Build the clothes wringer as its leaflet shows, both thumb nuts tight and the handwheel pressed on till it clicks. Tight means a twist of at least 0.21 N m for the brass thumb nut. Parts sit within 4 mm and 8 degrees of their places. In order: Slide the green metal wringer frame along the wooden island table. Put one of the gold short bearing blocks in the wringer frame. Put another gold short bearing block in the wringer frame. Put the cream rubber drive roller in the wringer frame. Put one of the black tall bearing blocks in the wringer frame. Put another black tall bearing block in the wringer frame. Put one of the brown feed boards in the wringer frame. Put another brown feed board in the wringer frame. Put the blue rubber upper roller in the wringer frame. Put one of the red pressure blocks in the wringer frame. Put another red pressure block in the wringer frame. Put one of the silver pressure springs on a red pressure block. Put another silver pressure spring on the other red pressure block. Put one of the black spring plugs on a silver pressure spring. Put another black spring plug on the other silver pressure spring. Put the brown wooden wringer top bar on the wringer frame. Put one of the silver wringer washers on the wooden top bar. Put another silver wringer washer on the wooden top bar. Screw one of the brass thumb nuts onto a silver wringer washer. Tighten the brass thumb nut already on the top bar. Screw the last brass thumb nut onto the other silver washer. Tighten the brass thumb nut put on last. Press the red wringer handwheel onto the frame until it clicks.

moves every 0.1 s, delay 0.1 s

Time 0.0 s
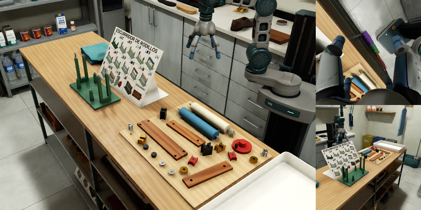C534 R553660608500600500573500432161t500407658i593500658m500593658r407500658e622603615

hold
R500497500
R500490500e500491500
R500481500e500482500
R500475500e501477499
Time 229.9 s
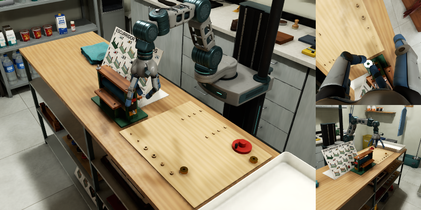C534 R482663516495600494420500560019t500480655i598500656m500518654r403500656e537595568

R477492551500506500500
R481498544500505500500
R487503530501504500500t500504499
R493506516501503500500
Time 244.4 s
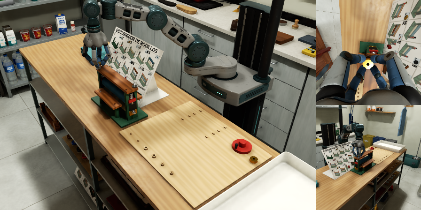C534 R425664582500600500600500497025t500477656i522500656m500521656r478500656e494614597

R500504500i487501493m499489495r512501495
R501503500
R501502500
hold
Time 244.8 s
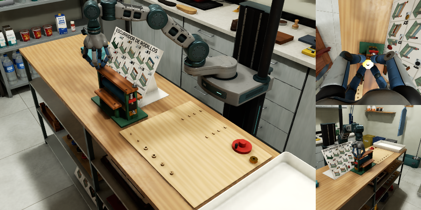C534 R425666582500600500600500497025t500477656i521500656m500521656r478500656e495613597

R500499500
hold
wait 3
Ri487501494m499489495r512501495
R501500499500502500500i487501494m499488495r513501494
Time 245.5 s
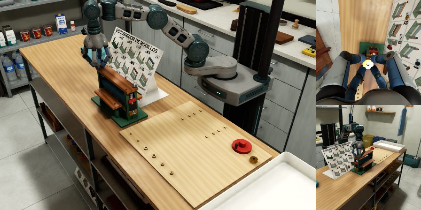C534 R425666582500600500600500497025t500477656i521500656m500521656r478500656e495613597

R500500500500509500500i486501494m499488495r514501494
R500499500500519500500i486501493m499488494r513501494
R500499500500536500500i486501493m499488494r513501494
R500500500500551500500i486501493m499488494r513501494
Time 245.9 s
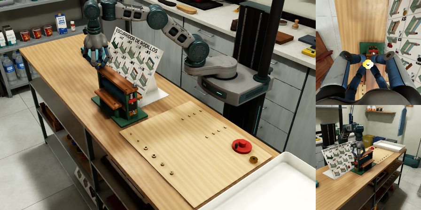C534 R425666582500600500599500483025t500477656i522500656m500521656r478500656e495613597

R500500500500557500500i486501493m499488494r514501494
R500500500500558500500i486501493m499488494r514501494
R500500501500559499500
R500500501500559499500
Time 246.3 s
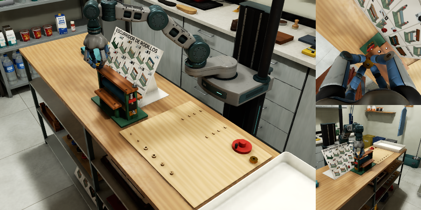C534 R425666582499600499557500418025t500477656i522500656m500521656r478500656e495613595

R500500501501558500500e500503497
R501500501501558500500
R501500501500559500500
R501500501499559499500
